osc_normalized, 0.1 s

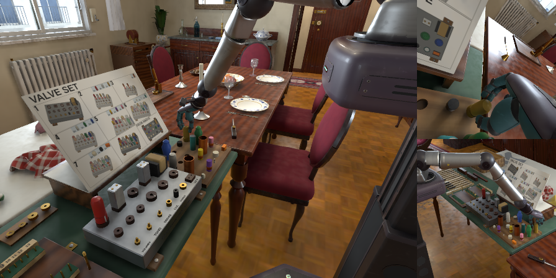R 643 -291 83, 0 0 -100, 94 -34 0, 34, tips 15 22 124, 24 72 126, 6 71 125, -10 41 66, -21 39 59. Base. Camera 183 541 558, 34 -81 -49, -92 -40 2

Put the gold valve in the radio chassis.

[0.000, 0.000, 0.000, 0.000, 0.000, 0.000, 0.29, 0.000, 0.000, 0.000, 0.000, 0.000, 0.000, 0.000, 0.000, 0.000, 0.000, 0.000, 0.000, 0.000, 0.000, 0.000, 0.000, 0.000, 0.000]
